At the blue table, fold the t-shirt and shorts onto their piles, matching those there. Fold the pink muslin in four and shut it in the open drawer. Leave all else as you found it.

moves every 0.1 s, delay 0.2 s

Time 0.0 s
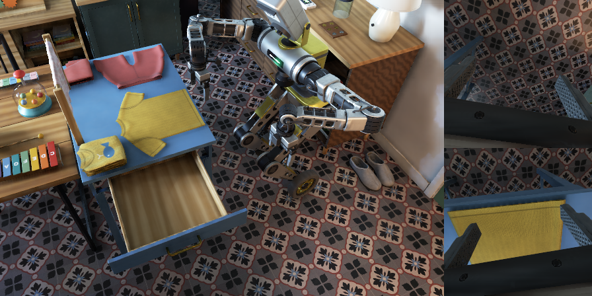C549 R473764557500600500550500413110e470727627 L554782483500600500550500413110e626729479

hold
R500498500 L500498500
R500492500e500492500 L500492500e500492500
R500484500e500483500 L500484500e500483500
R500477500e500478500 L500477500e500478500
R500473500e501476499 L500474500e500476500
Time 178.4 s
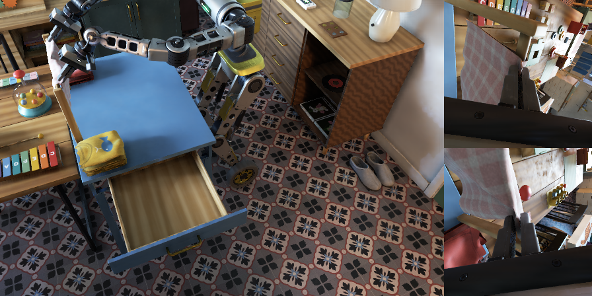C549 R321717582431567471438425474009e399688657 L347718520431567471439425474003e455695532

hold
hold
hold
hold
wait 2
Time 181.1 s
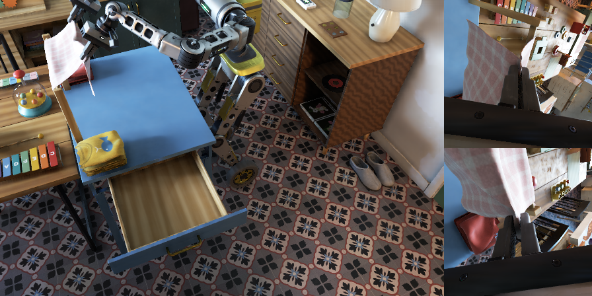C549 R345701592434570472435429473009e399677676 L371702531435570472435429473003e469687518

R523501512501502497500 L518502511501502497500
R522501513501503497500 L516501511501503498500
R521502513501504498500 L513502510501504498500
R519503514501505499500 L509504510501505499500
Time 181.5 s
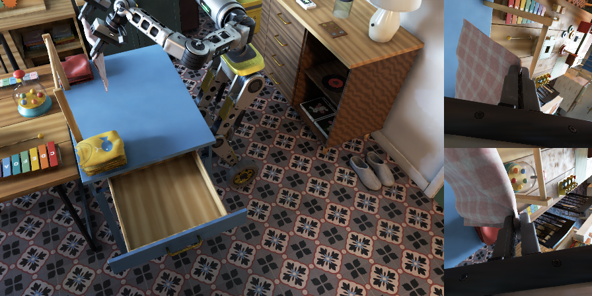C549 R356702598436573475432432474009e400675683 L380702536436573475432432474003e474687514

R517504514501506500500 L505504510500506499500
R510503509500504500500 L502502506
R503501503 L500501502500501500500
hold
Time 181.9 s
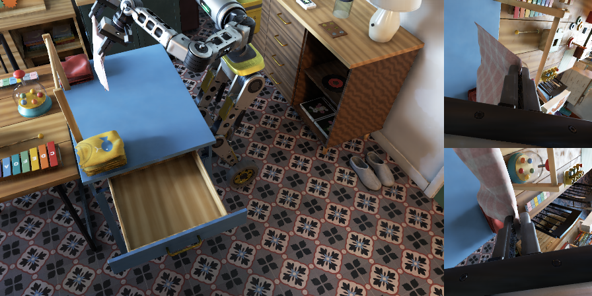C549 R364703604435574480430432478009e401675686 L384703540436574480429433478003e475687513

hold
hold
hold
hold
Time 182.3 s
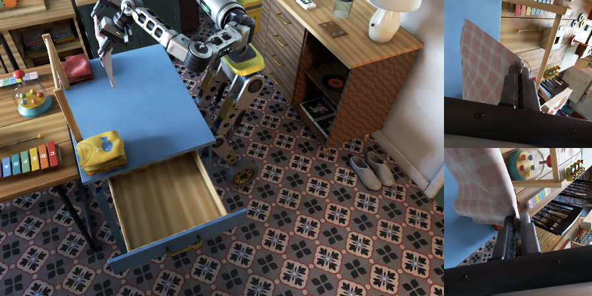C549 R364703604435574480429433479009e401675686 L384703540436574480429433478003e475688513

hold
hold
hold
hold
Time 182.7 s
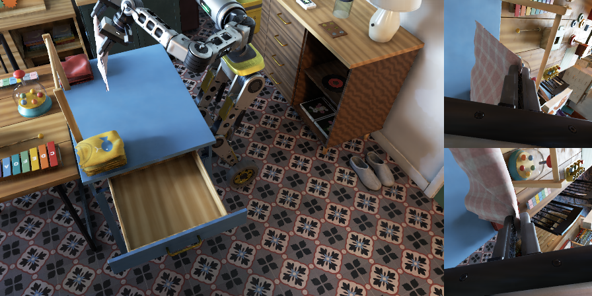C549 R364703604435574480429433479009e401675686 L384703540436574480429433478003e475688513

hold
hold
hold
hold
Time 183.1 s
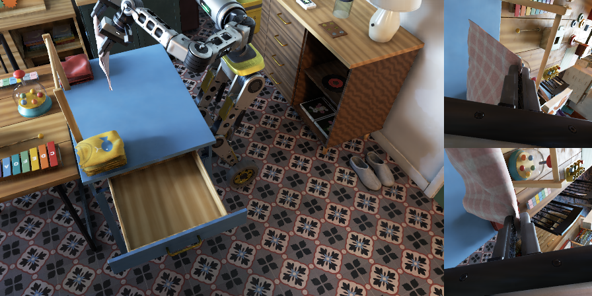C549 R364703604435574480429433479009e401675686 L384703540436574480429433478003e475688513

hold
hold
hold
hold
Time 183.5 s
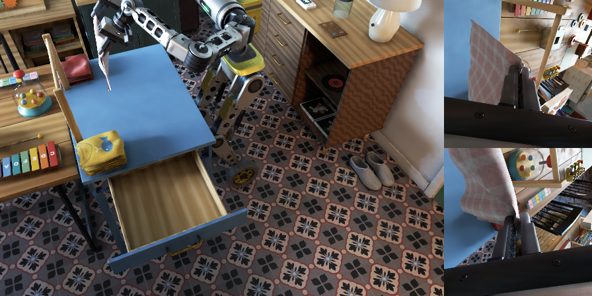C549 R364703604435574480429433479009e401675686 L384703540436574480429433478003e475688513

hold
hold
hold
hold
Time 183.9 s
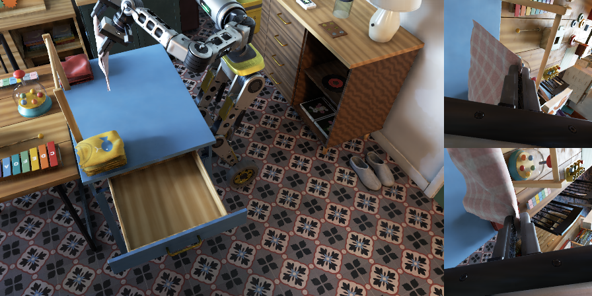C549 R364703604435574480429433479009e401675686 L384703540436574480429433478003e475688513

hold
hold
hold
hold
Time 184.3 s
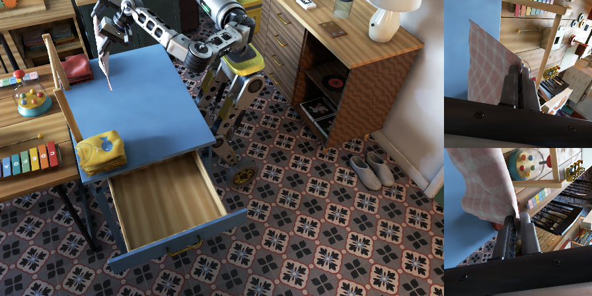C549 R364703604435574480429433479009e401675686 L384703540436574480429433478003e475688513

hold
hold
hold
hold
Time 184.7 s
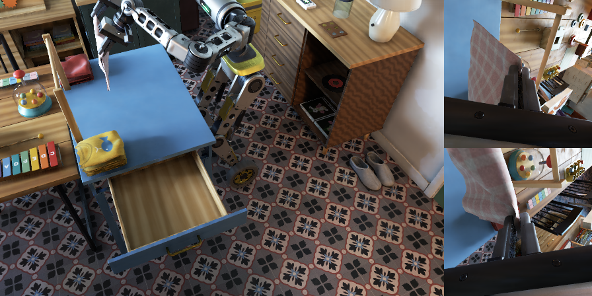C549 R364703604435574480429433479009e401675686 L384703540436574480429433478003e475688513

hold
hold
hold
R509504509500505500500e502497504 L497504506500505500500
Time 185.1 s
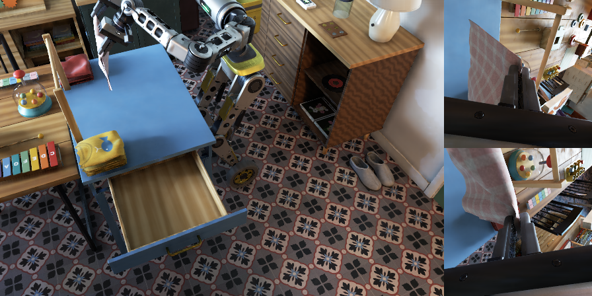C549 R364703604435574480429433479009e401675686 L384703540436574480429433478003e475688513

R518508519500511500500e503495506 L493508512500511500500
R521510523500514500500 L490510516500514500500
R521511524501515499500 L487510518500515500500
R521512523501516499500 L485512520500515500500
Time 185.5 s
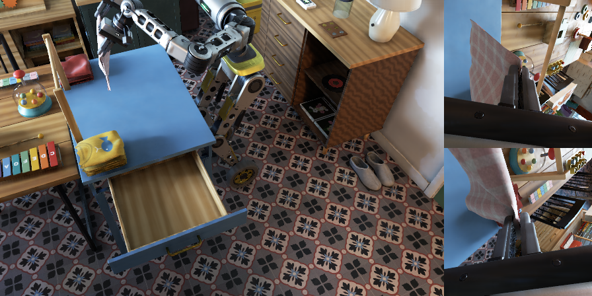C549 R369705609434574487428432486009e402674688 L382706544434574487427433486003e474690513

R521513523500516500500 L484513521501516500500
R520513522500516500500e504490500 L484513523500516500500
R519513521500516499500e508481499 L484512524500515500500
R519512522500515500500e509480498 L484512527500515500500
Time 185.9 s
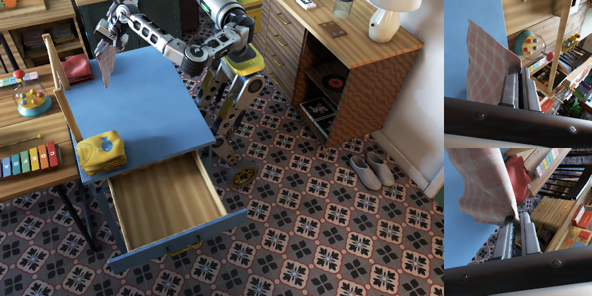C549 R379711620433574503426433504009e403672689 L375711553433574504426433504003e470694516

R519512523501515500500e509481499 L484513530500515501500
R518513525501516499500e510481498 L482514535500516501500
R518514525500517499500e511481498 L481514537500517500500
R517515525500517500500e508485498 L481514540500517500500
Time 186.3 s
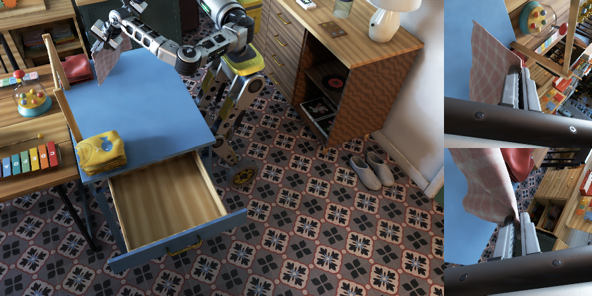C549 R387717630435574519429432521009e407663688 L368717566436574519429433521003e463698523

R516515524500516500500e507488497 L481514540500516500500
R514515521500516499500e506490495 L482515538500515500500
R512515518500515499500e502496495 L485516536500514500500
R510515513500512500500 L488515530500512501500
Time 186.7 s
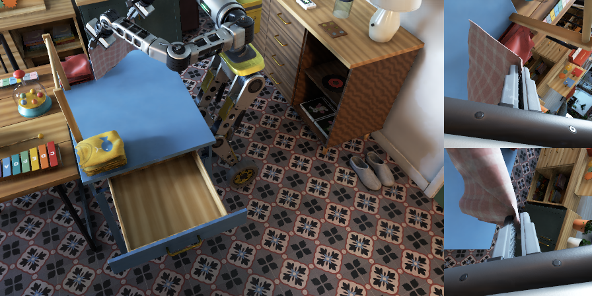C549 R395723640442574535437433538009e410657687 L360723583443575535436433539003e453701536

R509515509500510500500 L490514523500510501500
R508515505500508500500 L493515516500508500500
R507515502500506500500 L495515513501506500500
R506515501500505499500 L496515510500505500500
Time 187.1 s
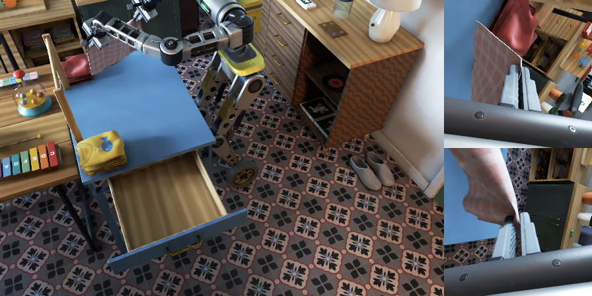C549 R399729645449574544444433548009e409658685 L355729595449574543444433548003e449703544

R504515500500505499500 L496515508500505500500
R503515500500504500500 L497514507500504500500
R502514500500503500500 L498514504
R502508500500501500500 L499508502500501501500
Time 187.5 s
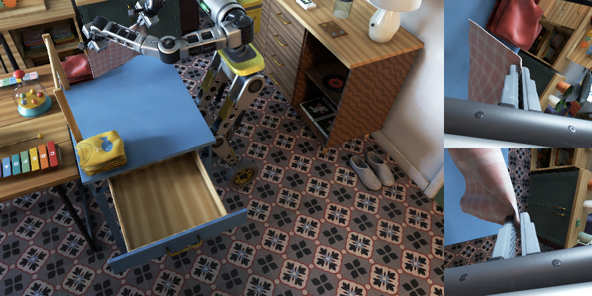C549 R401736646453574548448433553009e407661680 L353736599454574548448433553003e446706551

hold
hold
R500500500
hold
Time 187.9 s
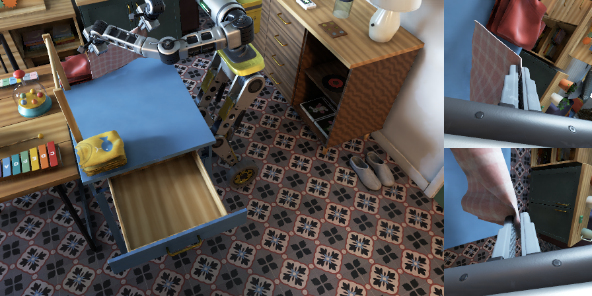C549 R402740646454574549449433554009e405663678 L353740601454574549450433554003e446708552

hold
hold
hold
hold
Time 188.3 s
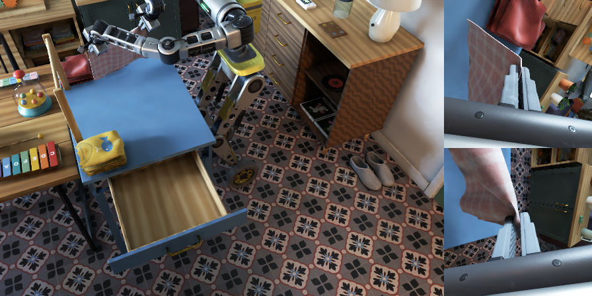C549 R402740646454574549449433554009e405663678 L353740601454574549450433554003e446708552

hold
hold
hold
hold
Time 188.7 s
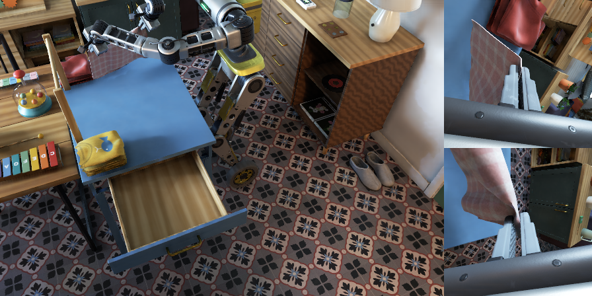C549 R402740646454574549449433554009e405663678 L353740601454574549449433554003e446708552

hold
R500509500 L500509500
R501518499 L501518499
R501519498 L501520499
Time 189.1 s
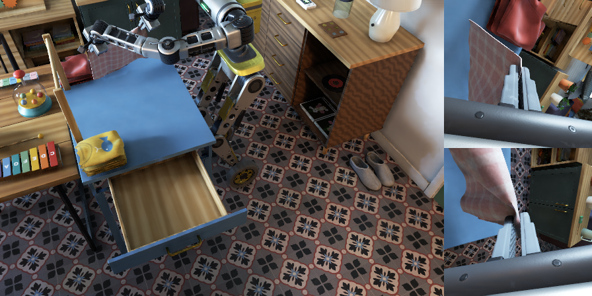C549 R402740646454574549449433554009e405664677 L352740601454574549450433554003e446709552

R502517498 L502517498
R504515497 L504515497e502505494
R506513494 L506513494
R508512491 L508511491
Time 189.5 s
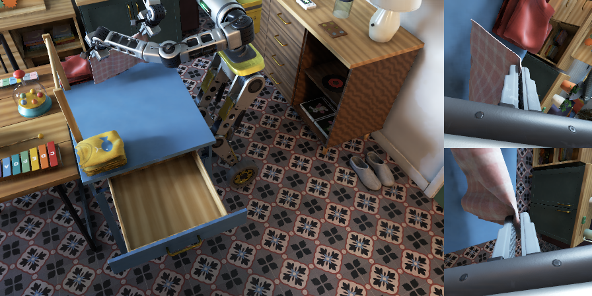C549 R403748645454574549449433554009e403669673 L353748600454574549449433554003e447713551

R509511490 L510511490
R510509489 L510510489
R511508488 L511508488
R512508487e503504478 L512508487
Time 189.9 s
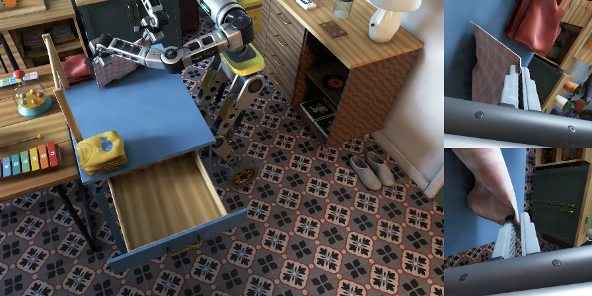C549 R406753641454574549449433554009e402672665 L357753596454574549450433554003e451716544

R513508487 L512508487
R513509487 L513510486
R513512486 L514512485500501499500
R514514485 L514513485
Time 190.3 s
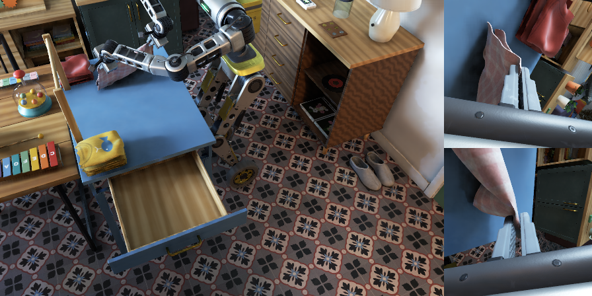C549 R412757636454574549449433554009e403675655 L362757590454574549450433554003e456720537

R515514484 L514515485
R515515484 L514515485
R514516485 L514516485
R513517486 L513517486
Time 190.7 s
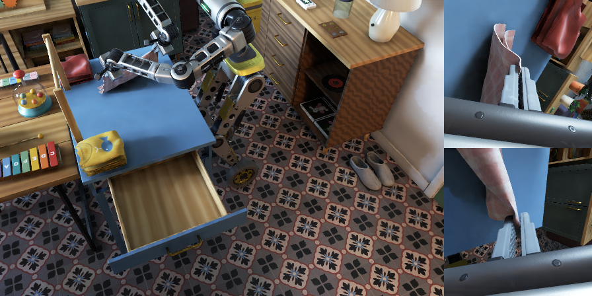C549 R418763629454574549450433554009e405681644 L368764583455574549449433554003e462724530

R512518487 L512518487
R512518488499500500500 L512518487
R512518488 L512518488e513505491
R511519488 L512519488
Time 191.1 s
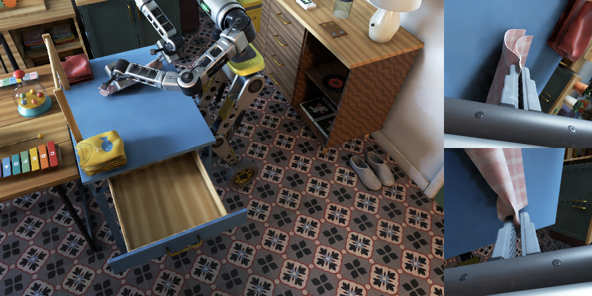C549 R424771623454574549450433554009e408689636 L374771577455574549449433554003e468728526

R511519488 L511518488
R510517489 L510518489
R509515490 L509516489
R509514490 L509514491
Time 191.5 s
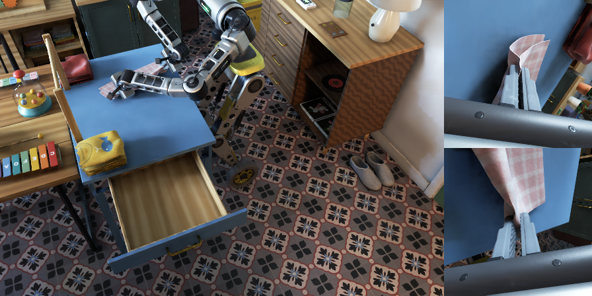C549 R428778618454574549450433554009e411694630 L378778572455574549449433554003e472730523

R509513491 L508512491
R508511492e506517494 L508512492
R506510493e502519499 L507510493
R504506496e501513500 L504506496
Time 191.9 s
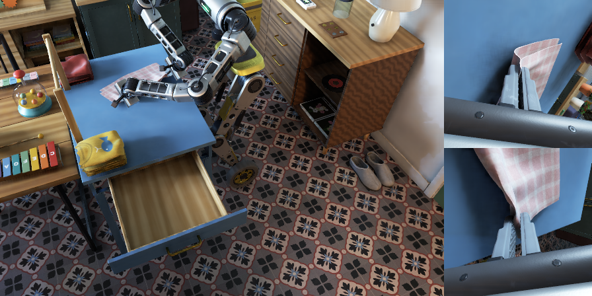C549 R432785613454574549450433554009e415702625 L383785568455574549449433554003e477734521

hold
hold
hold
hold
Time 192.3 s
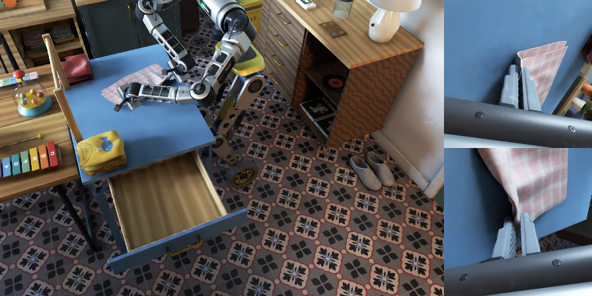C549 R434787612454574549450433555009e415706625 L384787566455574549449433554003e478735521

hold
R499499501500500500514 L499498501500500500513
R498498501500500500515 L497496503500500500521
R498497502 L497495504
R498497502 L498496502
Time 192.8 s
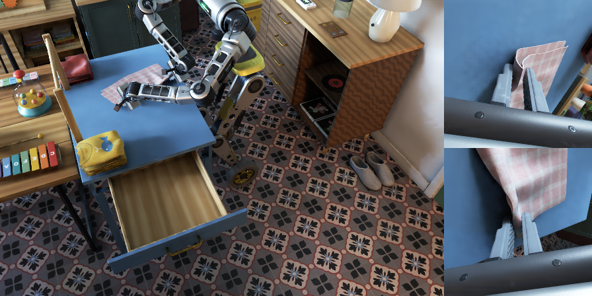C549 R433787612454574549449433555024e415705625 L384787567455574549449433554024e477734521

R503497497 L503497496
R509496491 L508496491
R512493487 L513494487
R512492487 L513492487
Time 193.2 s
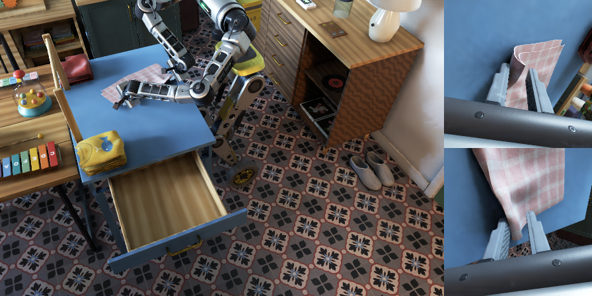C549 R434785611454574549449433555024e415704625 L384785566455574549449433554024e477734521

R508495492 L508495492
R503498497 L502499497500500500500
L500500500
hold
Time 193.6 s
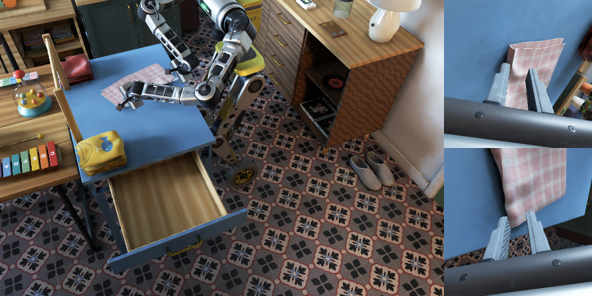C549 R438783607454574549450433555024e418704622 L388783561455574549449433554024e483733517

R500500500500500500504 L500500500500499500504
R500497500498502500500 L500498499500497498500
R499493500495505501508 L501496499501495495504e497492498
R498491499493506501500 L501494499501494493500
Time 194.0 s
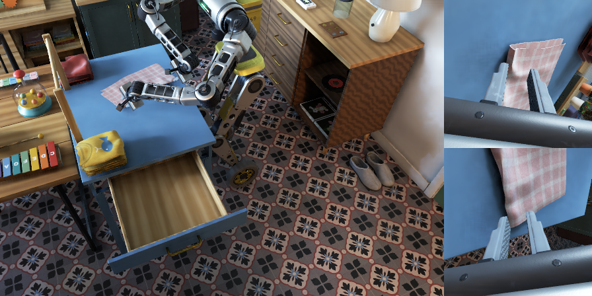C549 R438782607455575549450434556024e418704622 L388782561455575548447434553028e483732516

R497490499493507501512 L501493499501493493504
R495490499493508501500 L501493499501492492500
R492489499492508501504 L501493499501491491504
R489488500491509501500 L500492500501490491500
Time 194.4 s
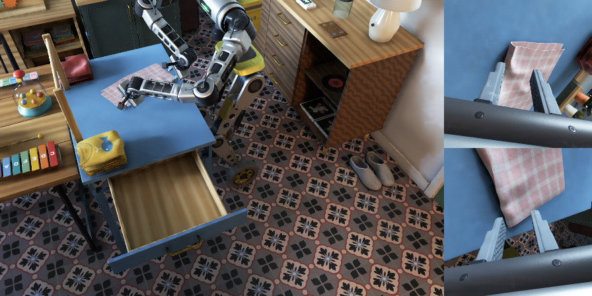C549 R437778606458579545458440568036e414700626 L389779561458579545435439546036e481728516

R487489500490510500504 L499492500501490491504
R484489499490510500500 L499492500501489490500
R480489499491511501504 L499492499501488490504
R476490499490512500500 L499493500500487490500
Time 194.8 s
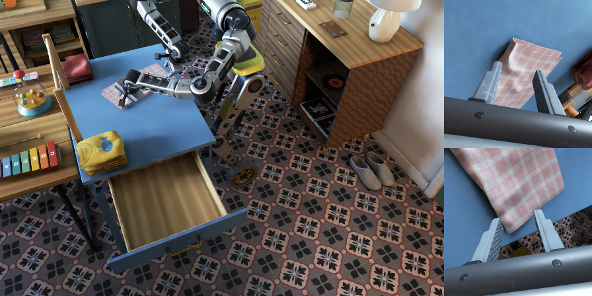C549 R431773606464585538469450581044e408695634 L389776561463584540420449533044e477725516

R474490499490512500503 L498493501500486489503
R470491499490513500500 L497493502500486489500
R468492498490514499504 L497493501500486490504
R466493497489514499500 L497494501499485490500
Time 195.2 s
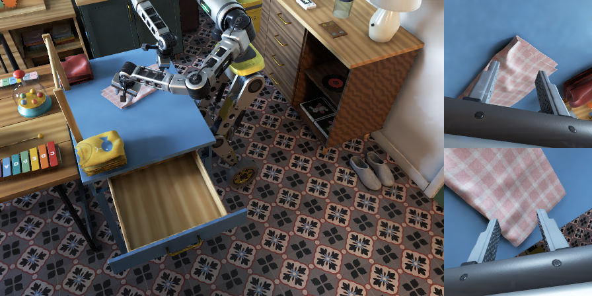C549 R419768606470590531486464592051e402691646 L388773561470590533408463515051e472721518

R464494497490514499504 L497496502499484490504
R461496496490514498500 L496496503499484490500
R461498494490514498504 L495497503498484491504
R461499494491515498500 L495498503498485492500e485490511
